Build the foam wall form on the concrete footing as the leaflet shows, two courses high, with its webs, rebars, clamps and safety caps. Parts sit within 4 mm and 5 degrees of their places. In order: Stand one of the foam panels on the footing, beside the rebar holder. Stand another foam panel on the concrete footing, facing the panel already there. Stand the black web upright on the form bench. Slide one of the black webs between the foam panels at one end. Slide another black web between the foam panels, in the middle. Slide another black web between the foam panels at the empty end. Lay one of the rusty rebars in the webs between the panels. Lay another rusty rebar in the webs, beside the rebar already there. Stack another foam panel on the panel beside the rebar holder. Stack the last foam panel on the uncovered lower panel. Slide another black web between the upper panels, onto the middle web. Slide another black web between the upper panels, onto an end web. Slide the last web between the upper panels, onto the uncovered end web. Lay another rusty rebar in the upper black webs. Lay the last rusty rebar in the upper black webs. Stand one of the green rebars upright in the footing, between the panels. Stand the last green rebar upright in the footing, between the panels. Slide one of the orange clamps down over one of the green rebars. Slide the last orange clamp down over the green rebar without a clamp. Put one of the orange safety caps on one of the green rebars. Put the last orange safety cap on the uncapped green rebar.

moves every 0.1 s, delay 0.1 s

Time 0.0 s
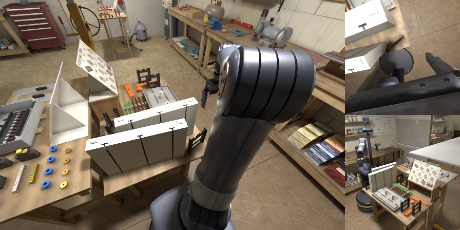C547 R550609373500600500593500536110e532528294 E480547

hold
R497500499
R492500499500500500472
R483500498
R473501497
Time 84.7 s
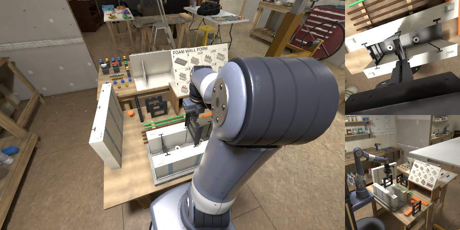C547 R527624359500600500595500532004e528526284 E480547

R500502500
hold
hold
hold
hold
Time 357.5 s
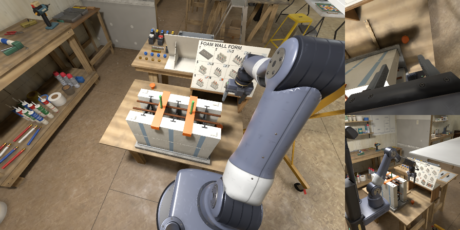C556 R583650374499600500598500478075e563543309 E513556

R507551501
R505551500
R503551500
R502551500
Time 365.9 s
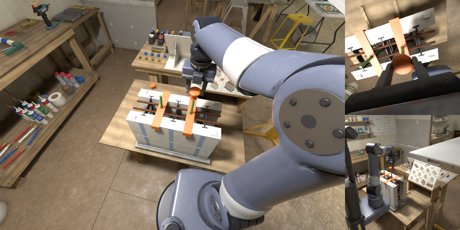C556 R524604351500600500598500478048e543524270 E513556

R503509499
R502511499
R501509500501500500500
R501505500
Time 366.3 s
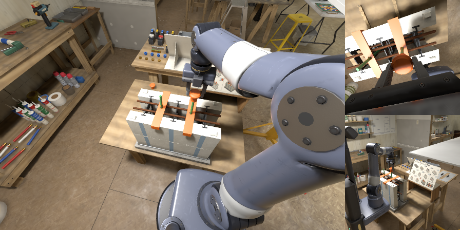C556 R525608351500600500598500478048e543525271 E513556

hold
R501500499
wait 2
R500500500
R500502500
R501503499
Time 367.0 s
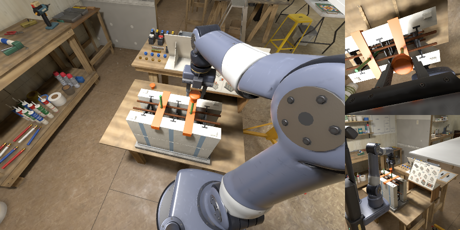C556 R525609351500600501598500478048e543525271 E513556

R501503499
R501504499
R500505499
R500505500500500501500
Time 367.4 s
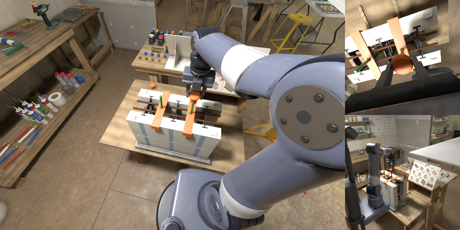C556 R525611350500600500598500478048e543525272 E513556

R501505500
R501505499
R501505499
R500505500
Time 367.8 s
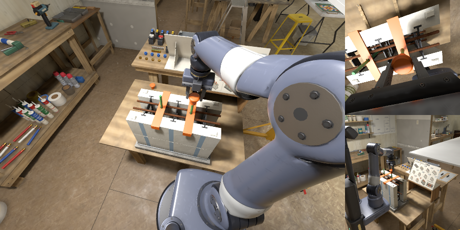C556 R525613350499600500598501478048e543525273 E513556

R500505500
R501505499
R501504499
R501504499
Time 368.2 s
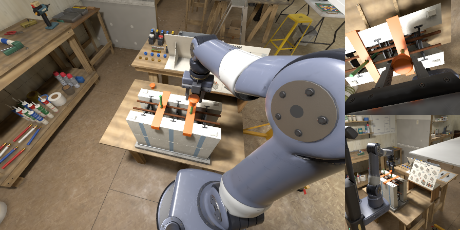C556 R525616350499600500598501478048e542525274 E513556

R500505499
R500505499
R501504500
R501502500
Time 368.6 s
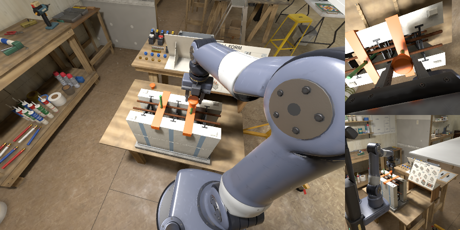C556 R524618350499600500598501478048e542525274 E513556

R501502499
hold
hold
hold
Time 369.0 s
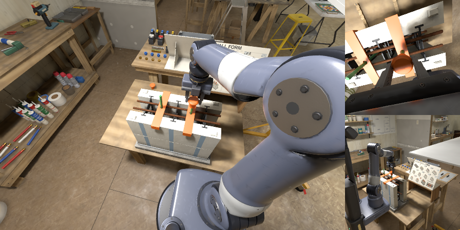C556 R525618350499600500598501478048e542525275 E513556

R501500500
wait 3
R500500499500500500527
hold
hold
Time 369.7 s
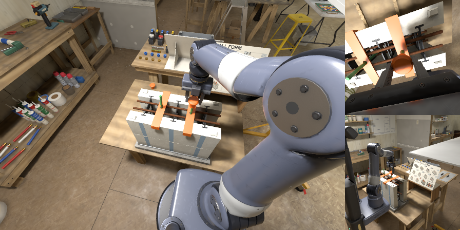C556 R524618350499600500598501478055e542525275 E513556

hold
hold
hold
hold
